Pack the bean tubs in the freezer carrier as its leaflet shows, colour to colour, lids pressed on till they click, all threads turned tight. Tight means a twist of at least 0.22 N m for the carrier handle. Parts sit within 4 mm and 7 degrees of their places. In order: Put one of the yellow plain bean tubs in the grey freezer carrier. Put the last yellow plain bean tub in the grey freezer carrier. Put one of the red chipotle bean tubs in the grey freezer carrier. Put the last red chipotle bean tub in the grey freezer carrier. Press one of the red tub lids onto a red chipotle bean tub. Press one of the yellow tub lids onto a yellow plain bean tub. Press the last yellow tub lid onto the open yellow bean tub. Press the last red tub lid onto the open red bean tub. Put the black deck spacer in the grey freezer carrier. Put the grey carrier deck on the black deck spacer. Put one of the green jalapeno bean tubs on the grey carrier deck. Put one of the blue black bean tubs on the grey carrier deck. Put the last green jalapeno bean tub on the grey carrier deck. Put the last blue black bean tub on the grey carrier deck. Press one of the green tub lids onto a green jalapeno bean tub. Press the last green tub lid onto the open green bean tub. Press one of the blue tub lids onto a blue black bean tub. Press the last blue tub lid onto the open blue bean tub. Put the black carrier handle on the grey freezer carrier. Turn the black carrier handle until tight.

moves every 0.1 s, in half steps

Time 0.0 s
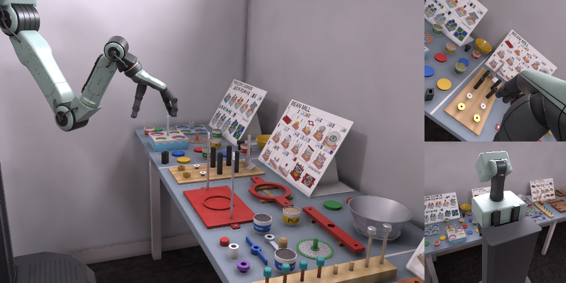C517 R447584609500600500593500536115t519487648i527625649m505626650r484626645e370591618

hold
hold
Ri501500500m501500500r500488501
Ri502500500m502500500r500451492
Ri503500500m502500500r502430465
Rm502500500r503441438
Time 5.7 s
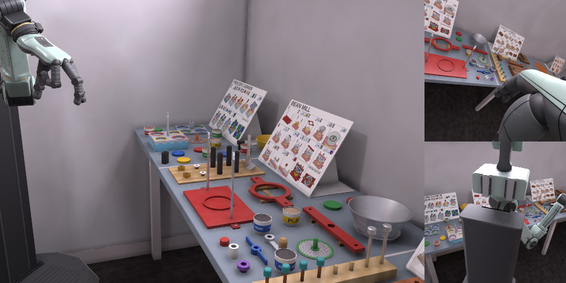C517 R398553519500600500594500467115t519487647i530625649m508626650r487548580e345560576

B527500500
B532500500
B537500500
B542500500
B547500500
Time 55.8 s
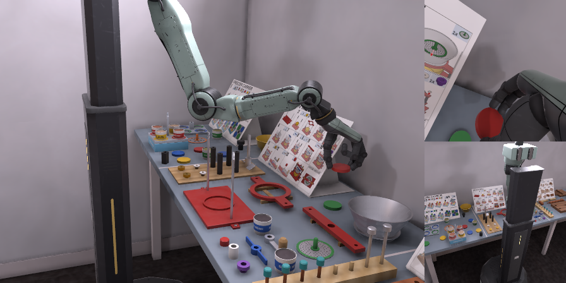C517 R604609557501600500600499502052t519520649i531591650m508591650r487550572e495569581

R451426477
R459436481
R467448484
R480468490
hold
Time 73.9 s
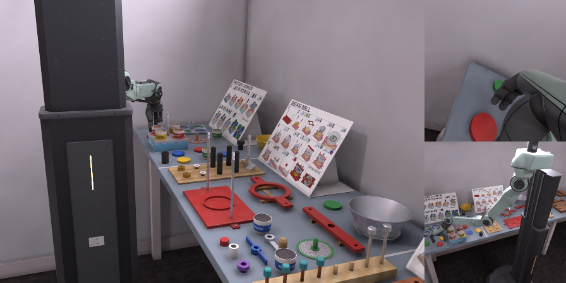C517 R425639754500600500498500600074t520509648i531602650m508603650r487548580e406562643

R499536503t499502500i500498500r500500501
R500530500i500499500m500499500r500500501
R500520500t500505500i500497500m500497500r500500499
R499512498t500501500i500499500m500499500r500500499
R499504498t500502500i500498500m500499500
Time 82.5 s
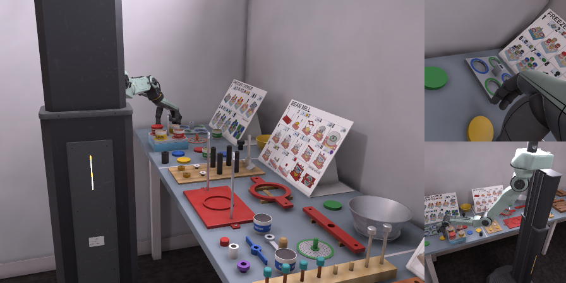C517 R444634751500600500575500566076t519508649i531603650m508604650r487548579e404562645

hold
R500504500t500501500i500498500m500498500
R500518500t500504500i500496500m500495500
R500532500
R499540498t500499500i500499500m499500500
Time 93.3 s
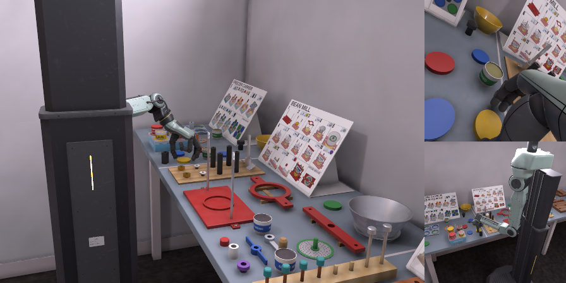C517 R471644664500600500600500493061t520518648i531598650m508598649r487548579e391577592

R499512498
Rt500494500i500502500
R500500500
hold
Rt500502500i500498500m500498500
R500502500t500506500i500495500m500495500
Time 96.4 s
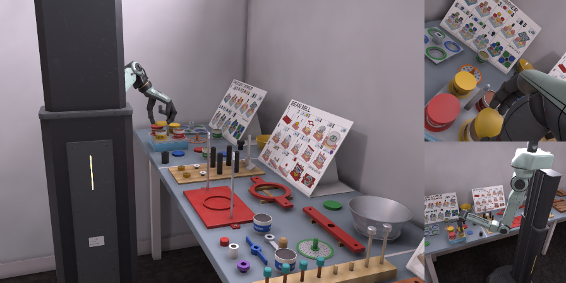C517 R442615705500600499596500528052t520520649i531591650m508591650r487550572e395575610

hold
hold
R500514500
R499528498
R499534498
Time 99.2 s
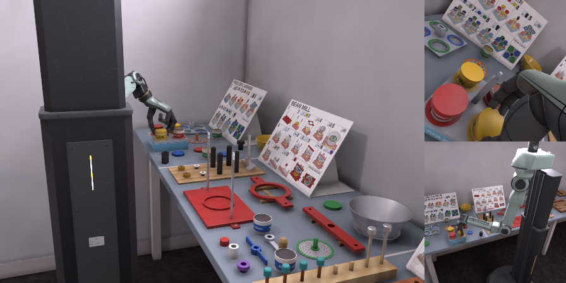C517 R442625705500600501596500528049t518521648i532589649m507589649r487552568e395576609

R499506498t500501500i500499500m500499500
R502502499t500499500i500501500m500501500
R499498498
R499496498t500501500i500501500m500501500
Rt500500499i500501500m500501500
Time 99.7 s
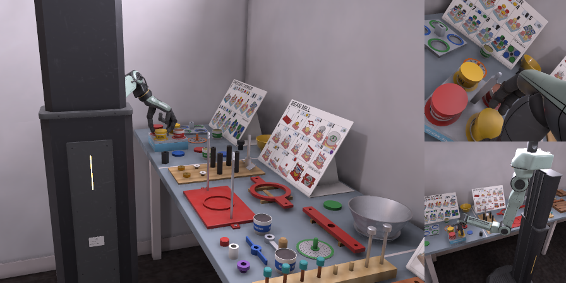C517 R442624705500600500596500528053t518518648i532591650m507591649r487552567e395576609

Rt500496500i500505500m500505500r500500501
R501498502t501492500i499509500m500508500r500498505
R500486500t501491500i499511500m501510500r500497508
R502472499t501493500i499508500m501509500r500497508
R518470498500498500500t500497500m501505500r500499506
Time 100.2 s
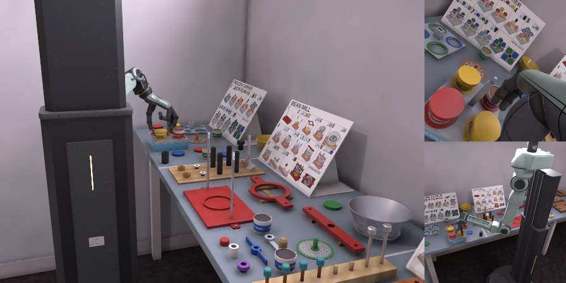C517 R443620705500600500596500529075t519509648i531603650m508603649r487548576e395576609

R540476498500496500500r500500504
R567490497500494500500
R588504496500492500500
R598512494500492500500r500500501
R600516494501490497500
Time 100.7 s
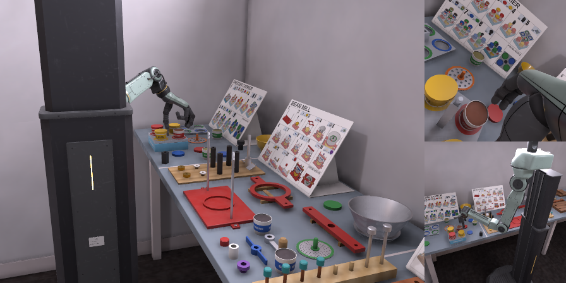C517 R464620704499600500594501535076t519508648i531603650m508604649r487548579e400575612

R597522492501490497500
R595528493501490497500
R585536495501492497500
R568542494499494498500
R542546498501494497500
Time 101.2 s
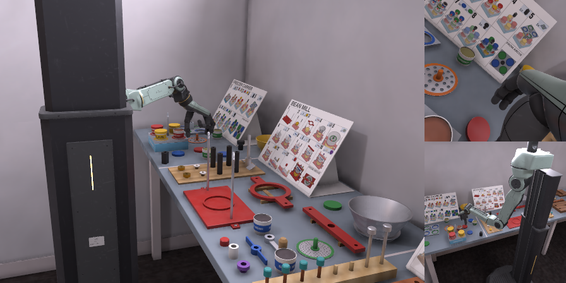C517 R487629702500600499590501543076t519508648i531603650m508604649r487548580e409573617

R519544500502496499500
R506528498
hold
hold
hold
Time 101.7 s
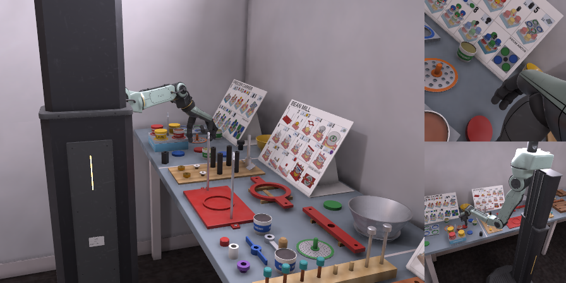C517 R488634702500600500590500544076t519508648i531603650m508604649r487548580e410572617

R498518501t500505500i500496500m500497500
R498534501t501506500i500497500m500498500
R498540501t501518499i499491500m500492499r500500497
R500536500499498498500t500501500i500498500m500498500r500500501
R500530500r500500501
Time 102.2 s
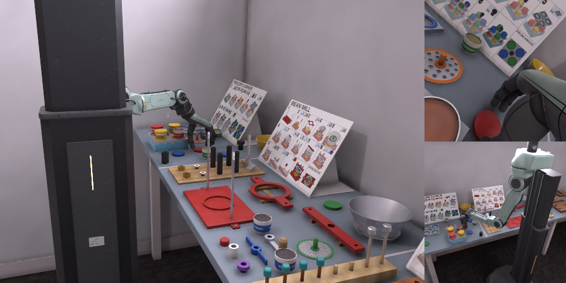C517 R488643702500600499589500545060t520518648i530597650m508598649r487548579e410572618

R500522500
R500512500
hold
hold
R499502498t500502500i500498500m500499500
Rt500506500i500494500m500495500
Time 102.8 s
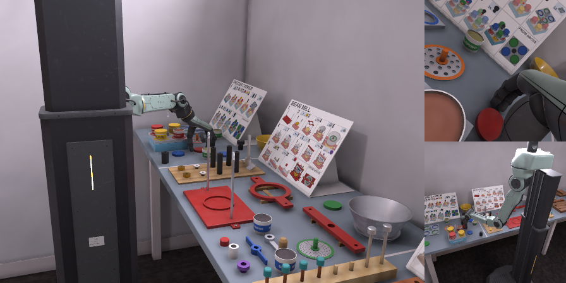C517 R488645702500600500589500545065t519514648i531598650m508599649r487548580e411572618

R500502500t500509500i500491500m500492500
Rt500511500i500490500m500490500
Rt500511500i500489500m500489500
Rt501500500i499500500m500501500
Rt501504500i499499500m500501500r500500498
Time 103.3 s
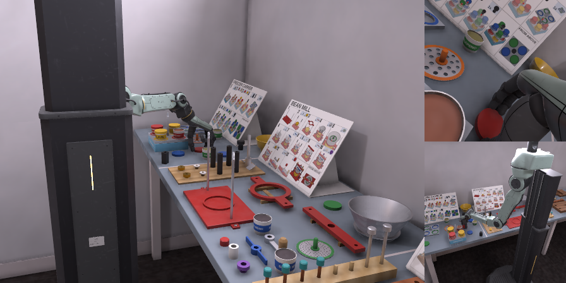C517 R488645702500600500589500545053t519518649i531590650m508591650r487548580e411572618

R497500499r500500496
R497486499t501507499i500497499m500497499
R498466501500498500500i500496499r500500496
R497444503500494500500
R492430503500490500500i500496500r500500497
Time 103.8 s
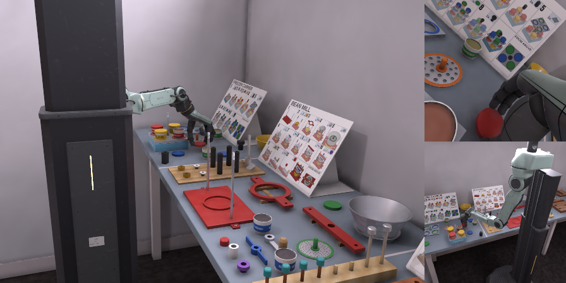C517 R487636702501600500588500547052t519520648i531591650m508591649r487549574e410572617

R479418507500486500500
R463414516501484502500m500498500r500501498
R442422523501482502500
R429436528498482501500
R424456530498482501500
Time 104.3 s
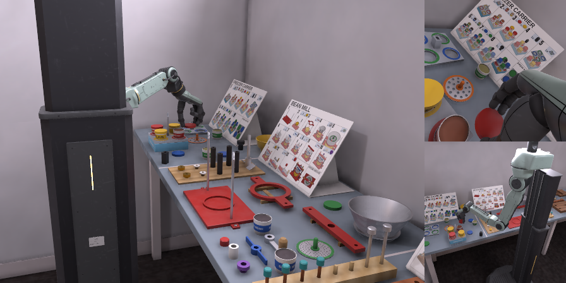C517 R473616708501600500580499561052t519520648i531591650m508591650r487549572e406574614

R429474528501486502500
R444492522501490502500
R463502516499494503500
R481504507499496503500
hold
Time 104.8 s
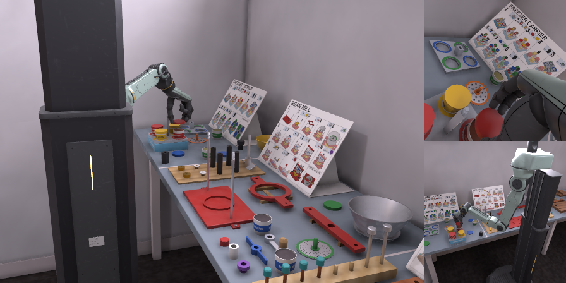C517 R462615712500600500575500566052t519520648i531591650m508591650r487549572e403574614

hold
hold
R500514500
R500530500
R500534500
R500530500
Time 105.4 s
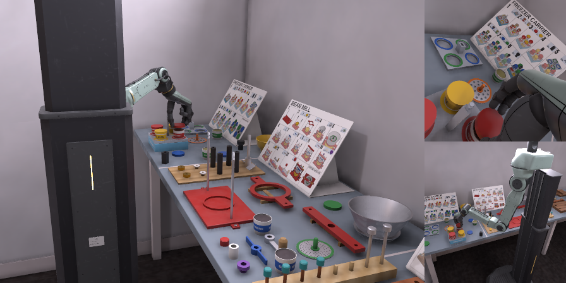C517 R462620712500600500575500566052t519520648i531591650m508591650r487549572e402574613

R500520500
R499510498
R500506500
R500506500
R500508500
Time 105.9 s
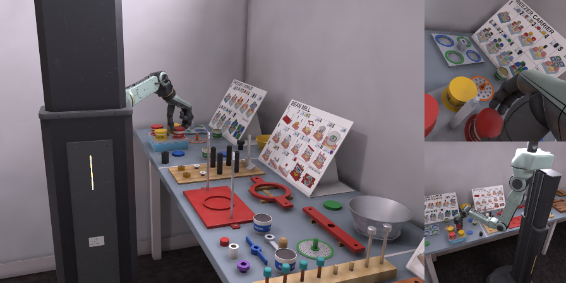C517 R462623712500600500575500566052t519520648i531591650m508591650r487549572e402574613

R499510498
hold
R500502500
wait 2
R500504500t500509499i499494499m500497499
Rt501521497i498488498m500491498
R500508500t502535492i498481496m499484496r500501499
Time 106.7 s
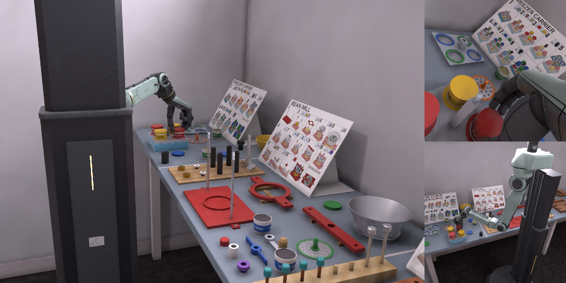C517 R462624712500600500575500566050t519520648i531590650m508589649r487550572e402574613

R500510500t504541488i498479495m499482495r500501498
R500516500t504542488i498479495m499482495r500501497
R500520500r500501497
R499524498i497479495
R499528498
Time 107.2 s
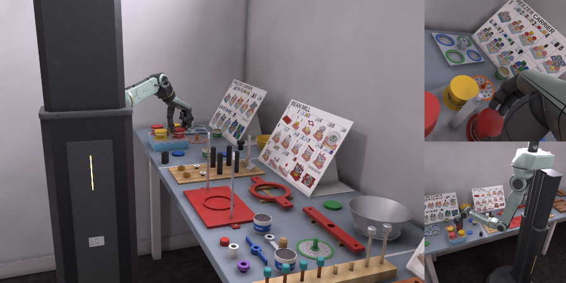C517 R462625712500600501575499566049t518521648i531589650m507589649r487551568e402574613

hold
hold
R499516498t503532492i498484497m500486496
R499506498t501511499i499495499m500495499
R499502498t500499500i500501500m500500501
R499498498m500501500
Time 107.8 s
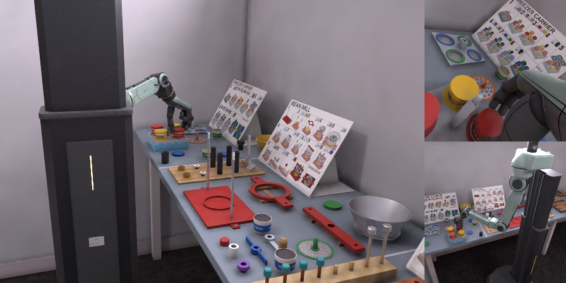C517 R462625712500600500575500566051t518520649i531590650m507590649r487551568e402574613

Rt500499500
Ri500501500m500501499
Rt500498500i500503500m500503500
R500498500t500494500i500507500m500507500r500499503
R500486500t501493500i499509500m500509501r500499506
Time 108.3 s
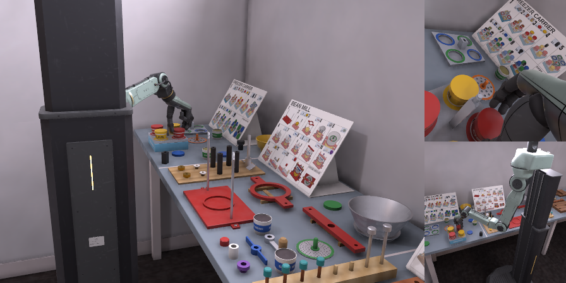C517 R462624712500600500575500566058t518516649i531594650m507594649r487551569e402574613

R501472497500502500500t501496500i500505500m501505500r500499506
R498470482500512500500t501499500i500502500m501502500r500499506
R493476464500522500500r500499505
R490490448500530500500t500501500r500499505
R489500440500534500500r500499503
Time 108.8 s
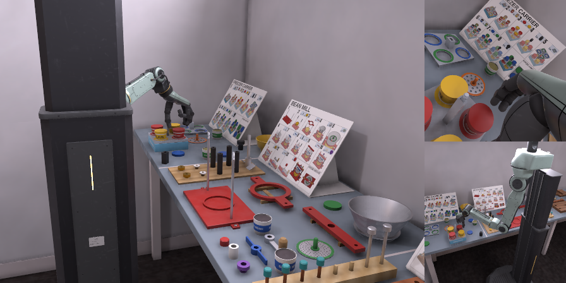C517 R461618705500600500584500554068t519513649i531599650m508599649r487549578e399575609

R486508439500534500500
R487510441498534501500
R490508442498536501500
R490508444497536499500
R488508445497534499500
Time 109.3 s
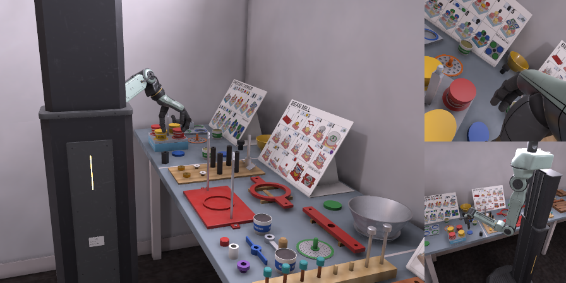C517 R458620688500600500597500524067t519513649i531599650m508599649r487548580e394577599

R488508445498534501500
R490508444500536500500
R490508444500536500500
R488508445498534501500
R490508442498534501500
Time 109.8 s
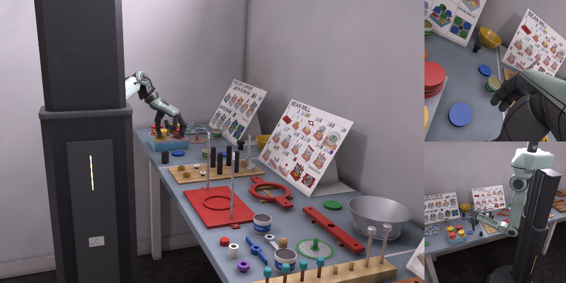C517 R455622673500600501600500491067t519513649i531599650m508599649r487548580e391577592

R488508438498536501500
R488510438498534501500
R490518448498528501500
R493522462498522501500
R497516480498514501500
